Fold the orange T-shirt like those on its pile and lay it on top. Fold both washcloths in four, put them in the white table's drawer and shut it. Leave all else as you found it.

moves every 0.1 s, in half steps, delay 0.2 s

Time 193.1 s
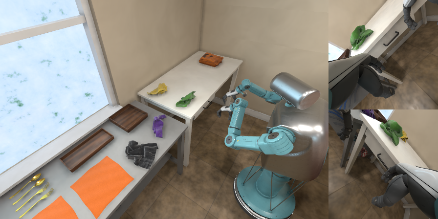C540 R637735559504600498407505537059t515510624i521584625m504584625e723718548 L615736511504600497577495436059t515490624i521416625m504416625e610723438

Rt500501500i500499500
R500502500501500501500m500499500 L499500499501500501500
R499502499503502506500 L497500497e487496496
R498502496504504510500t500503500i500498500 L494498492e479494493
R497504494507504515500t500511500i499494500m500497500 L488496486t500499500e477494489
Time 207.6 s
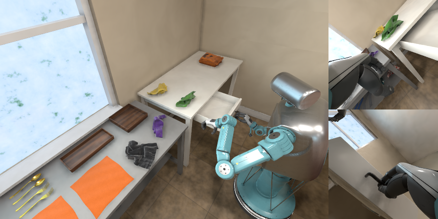C540 R646752529422522559482402513000t515545621i521552624m504550622e747736471 L571719461493599507570510429051t515486624i521421625m504420626e575704376

Rt503515494i499486494m501497499
Rt500500499i500499500m500499500e510496510
R504498498t500499500i500501500m500501500
Rt500499499e509498514
Rt500499499i500501499m500502499
Ri500501499m500502499
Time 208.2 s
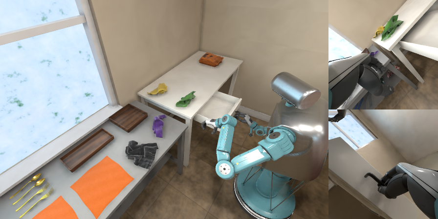C540 R647751529422522559482402513000t515543622i521554625m504552623e748735472 L571719461493599507570510429051t515486624i521421625m504420626e575704376

hold
hold
Rt500497500i500503500m499503500
R500500500e504500510
Rt500493502i500506501m500508501e506502517
R499502501t500492502i500505501m501508501
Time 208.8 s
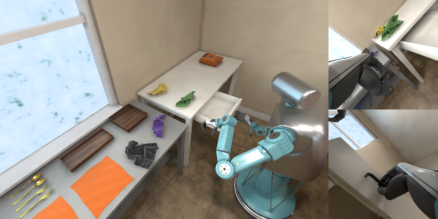C540 R647751529422522559482402513000t515541621i521556624m503555623e749735473 L571719461493599507570510429051t515486624i521421625m504420626e575704376

R496500502t500490502i500507501m501508502e502502513
R496500502e502500516
Rt501493501i500506500m500504501e503500514
R499502501m500503501
Ri500503500
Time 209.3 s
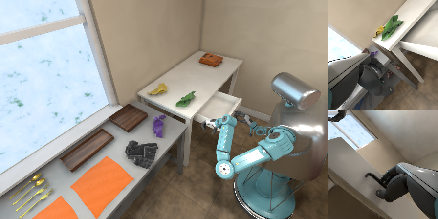C540 R646752529422522559482402513021t514530624i521565625m504566625e750736477 L571719461493599507570510429051t515486624i521421625m504420626e575704376

hold
Rt500497500i500503500m500503500
Rt500497500
hold
hold
R501500499
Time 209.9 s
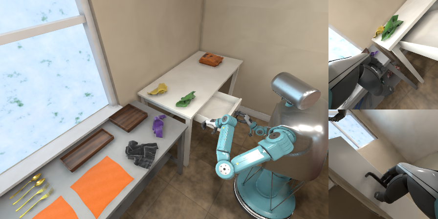C540 R646752529422522559482402513032t515524624i521571625m504571625e750736478 L571719461493599507570510429051t515486624i521421625m504420626e575704376

R506498497
R511496491t500499500
R518494487
R521492484
R524492481e524484498
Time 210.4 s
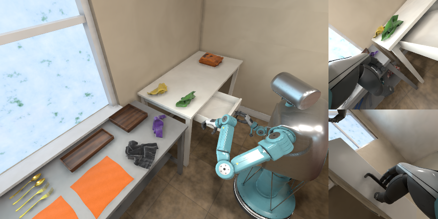C540 R648751528422522559482402513034t515522624i521571625m504571625e751735478 L571719461493599507570510429051t515486624i521421625m504420626e575704376

R524490481m500501500e524482498
R524492484e524482495
R519494485e518486492
R512496490e511490494
R508498494e507494496
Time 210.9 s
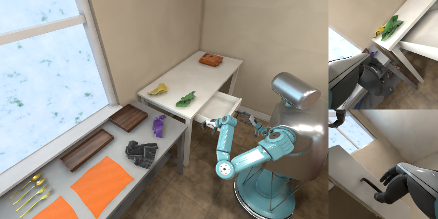C540 R654749523422522559482402513035t515522624i521571625m504572625e757731476 L571719461493599507570510429051t515486624i521421625m504420626e575704376

R504498498e504498498
hold
hold
hold
R500496500 L500496500
R500486500e498490490 L500486500e508494500
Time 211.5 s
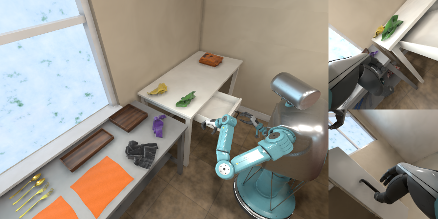C540 R656748522422522559482402513035t515522624i521571625m504572625e759729475 L571719461493599507570510429051t515486624i521421625m504420626e575704376

R500472500e497478486 L501470499501500501500e516484501
R501460499e498470484 L503456497e518472501
R501450499501500501500e500466483 L501450499e514466505
R500448500e502464483 L500448500e513464507
R500454500e501466487 L500454500e513464504
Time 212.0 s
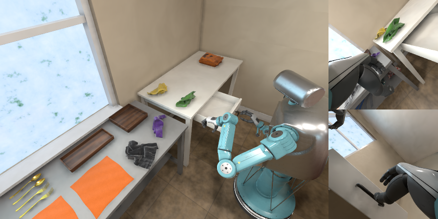C540 R656743522422522559482402513035t515522624i521571625m504572625e759725473 L572712461492599508570511429051t515486624i521421625m504420626e577701376

R500458500e501466490 L500460500e514464500
R500460500e500466492 L500460500e514464500
R500460500e500466492 L500460500e514462500
R500462500e500466492 L500460500e514462500
R500460500e500466492 L499460501e513462501
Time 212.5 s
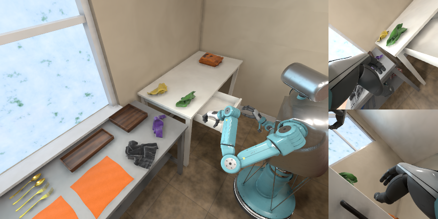C540 R656730522422521559483402512035t515522624i521571625m504572625e759716469 L571700461492599508570511429051t515486624i521421625m504420626e581691377

R499458501e500466492 L499460501e513464501
R500462500499500499500e500466492 L500462500e513464501
R500462500e498466490 L500462500e513466501
R500466500e497466492 L500466500e514468502
R500474500e494468494 L499476501e518472498
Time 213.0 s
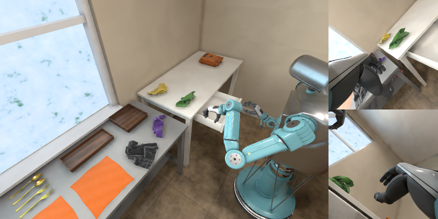C540 R656719522422521559483402512035t515522624i521571625m504572625e759707467 L571689461492599508570511429051t515486624i521421625m504420626e584681377

R500486500e494478494 L499488501499500499500e516486501
Re496492496 Le509498503
hold
hold
hold
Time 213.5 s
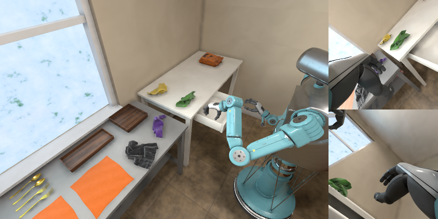C540 R656714522422522559483402513035t515522624i521571625m504572625e758700465 L571684461493600507570510429051t515486624i521421625m504420626e588676378

R500498500499500499500t500499501i500501501
R497498503497498497500 L500500500
R494498503496498496500t500499500i500501500m500501500e504500507 L501502499
R490496507494500492500e504500504 L501504499t500499500m500501500
R488494510491500486500e501498496 L503504497
